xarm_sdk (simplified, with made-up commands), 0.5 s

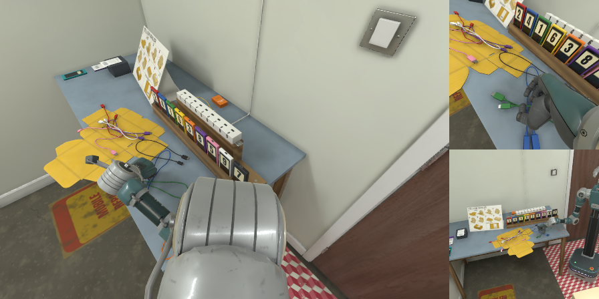R 410 -488 835, 29 -9 -95, -29 -96 0, 7, tips 17 31 107, 18 64 108, 6 43 74, -10 40 66, -22 39 60. Base. Head -85 48. Camera 59 -83 1471, 6 -67 -74, -100 -9 0
arm.set_servo_cartesian([409.8, -487.6, 835.2, -180.0, -17.8, -17.0])
arm.set_gripper_position(65)
arm.move_thumb(17.2, 31.2, 107.0)
arm.move_index(17.9, 63.7, 108.2)
arm.move_middle(6.1, 43.2, 74.2)
arm.move_ring(-9.9, 39.9, 65.7)
arm.move_little(-21.6, 38.8, 59.7)
base.move(0.0, 0.0, 0.0)
head.move(-84.9, 47.8)

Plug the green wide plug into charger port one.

arm.set_servo_cartesian([422.0, -490.6, 829.6, -180.0, -17.9, -17.2])
arm.move_index(17.1, 63.4, 108.1)
arm.move_middle(6.1, 43.3, 74.4)
arm.move_ring(-10.0, 40.2, 65.7)
arm.move_little(-21.4, 38.8, 59.9)
base.move(0.2, 0.0, 0.0)
